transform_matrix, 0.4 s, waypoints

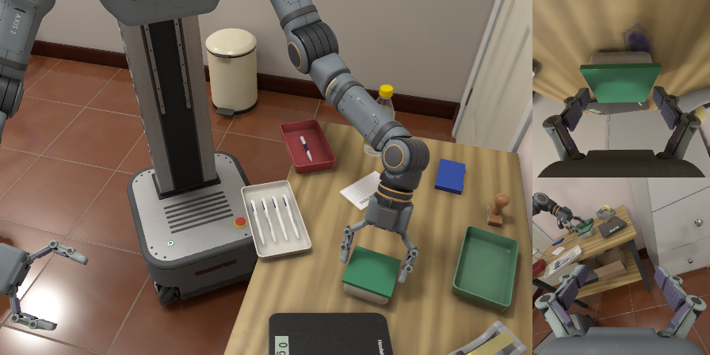R 570 -317 716, 56 78 -28, 68 -62 -40, 106. L 689 219 666, 36 -36 -86, 71 71 0, 100. Camera 1108 -155 1435, -67 25 -70, 36 93 -1
right matrix: 0.485 0.676 0.555 0.570 -0.030 -0.621 0.783 -0.317 0.874 -0.396 -0.281 0.716; gripper: 0.106
left matrix: -0.609 0.706 0.362 0.689 0.606 0.708 -0.362 0.219 -0.512 -0.001 -0.859 0.666; gripper: 0.100

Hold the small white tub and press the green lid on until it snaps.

right matrix: 0.484 0.676 0.555 0.570 -0.030 -0.622 0.783 -0.317 0.875 -0.395 -0.281 0.716
left matrix: -0.609 0.706 0.361 0.689 0.607 0.708 -0.361 0.219 -0.511 -0.001 -0.860 0.666; gripper: 0.088
